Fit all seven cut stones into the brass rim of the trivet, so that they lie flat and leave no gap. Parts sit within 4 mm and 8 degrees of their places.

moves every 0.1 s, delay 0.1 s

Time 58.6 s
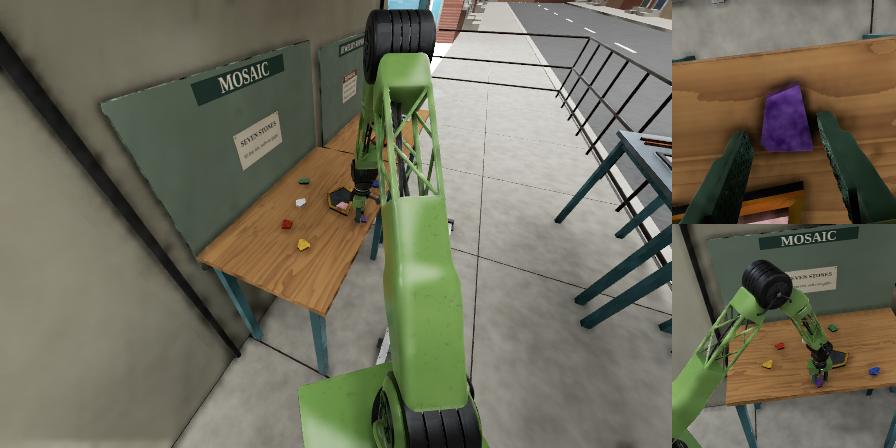C544 R524693455500600500472500404052e528527402 E486544

R500502500
hold
hold
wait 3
R500497500
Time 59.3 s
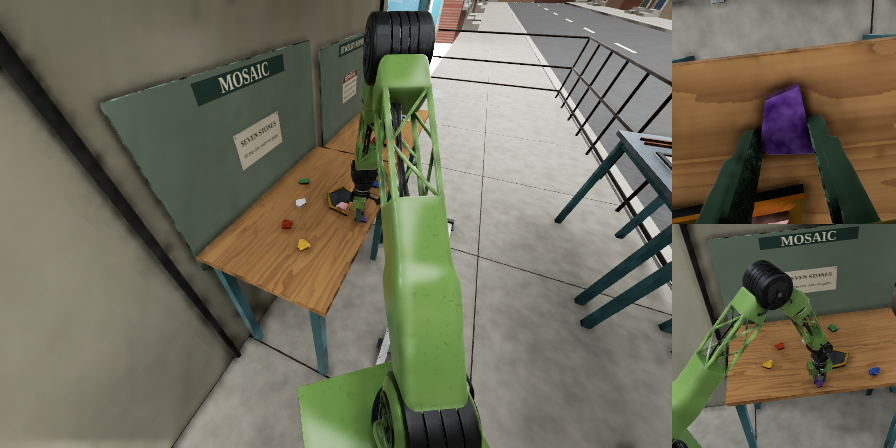C544 R524694455500600500472500404037e528528402 E486544

R500493500
R500485500
R500478501500499500500
R498476504500494500500
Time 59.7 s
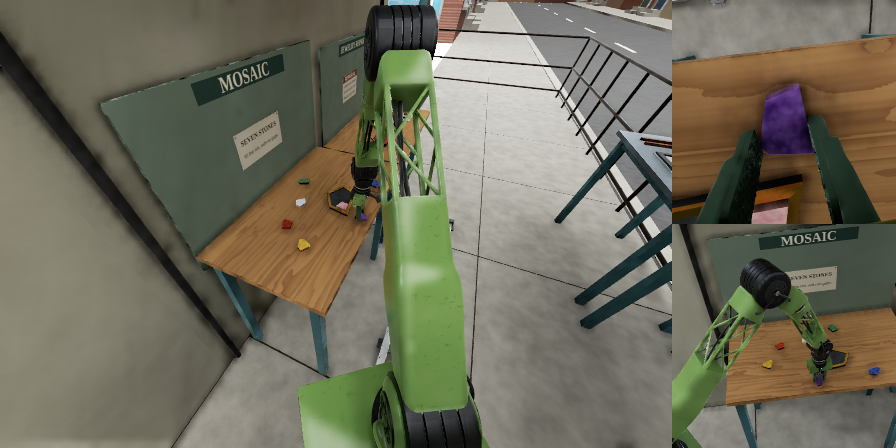C544 R524690454500600500472500404037e528526400 E486544

R495481507499487500500
R492490513500476500500
R489496518500467500500
R487499522500463500500
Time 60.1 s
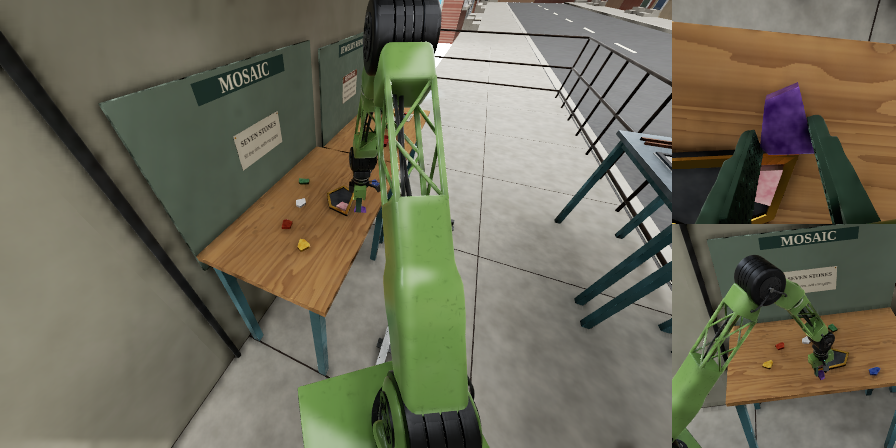C544 R521683459500600500499500400037e527522397 E486544

R486500523500461500500
R486501522500459500500
R486503522501459500500
R486505523501460500500
